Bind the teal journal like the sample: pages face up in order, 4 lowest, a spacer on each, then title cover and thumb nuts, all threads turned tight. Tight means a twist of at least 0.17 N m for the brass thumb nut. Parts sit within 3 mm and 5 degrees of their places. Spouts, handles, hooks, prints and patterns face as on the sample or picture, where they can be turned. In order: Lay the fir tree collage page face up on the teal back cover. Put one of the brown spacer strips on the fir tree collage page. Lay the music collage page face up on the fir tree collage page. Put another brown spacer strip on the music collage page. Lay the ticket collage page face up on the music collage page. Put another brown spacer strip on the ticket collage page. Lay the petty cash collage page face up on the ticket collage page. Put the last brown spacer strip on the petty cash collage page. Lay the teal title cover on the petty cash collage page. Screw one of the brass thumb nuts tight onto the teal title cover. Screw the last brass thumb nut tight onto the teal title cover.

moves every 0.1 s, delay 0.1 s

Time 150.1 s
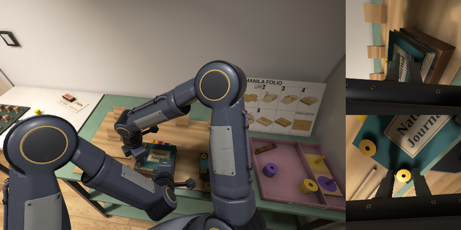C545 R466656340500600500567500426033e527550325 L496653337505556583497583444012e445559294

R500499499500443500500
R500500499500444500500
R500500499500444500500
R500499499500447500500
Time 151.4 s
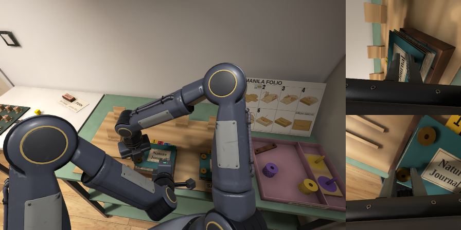C545 R466656340500600500592500538024e533557333 L496653337505556583497583444012e445559294

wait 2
R500499499500521500500
R500499499500542500500
R500499499500552500500
R501499499500553500500
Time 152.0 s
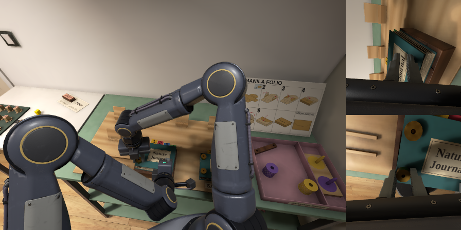C545 R466656340500600500600500501024e532555332 L496653337505556583497583444012e445559294

R501499499500553500500
R501499499500552499500e493493492
R501499499501553499500
R501499499501552500500
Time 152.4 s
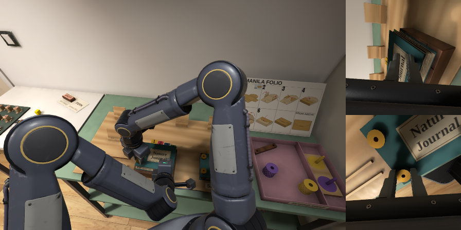C545 R466656340500600500579500439024e529552327 L496653337505556583497583444012e445559295

R500499499500553500500
R500499499500550500500
R500499499500543500500
R500499499500534500500
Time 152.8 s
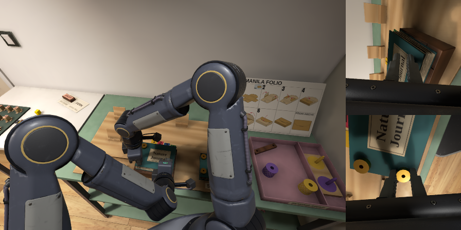C545 R466656340500600500509500400023e525549323 L496653337505556583497583444012e445559295

R500499499500529500500
R500499499500528500500
R500499499500528500500
R500499499500528500500
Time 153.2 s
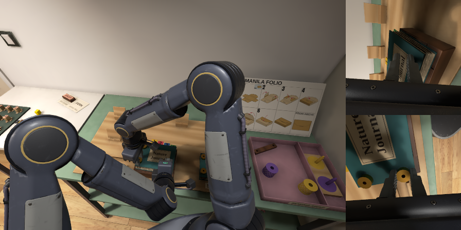C545 R466656340500600500467500406023e523547320 L496653337505556583497583444012e445559295

R500499499500528500500
R500499499500528500500
R500499499500528500500
R500499499500528500500
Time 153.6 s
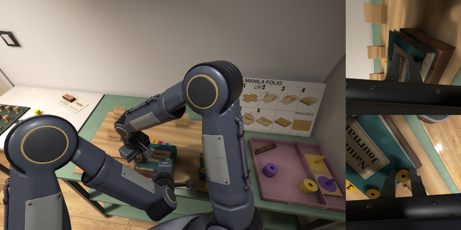C545 R466656340500600500433500426023e521546317 L496653337505556583497583444012e445559295

R500499499500528500500
R500499499500527500500
R500499499500520500500
R500499499500514500500
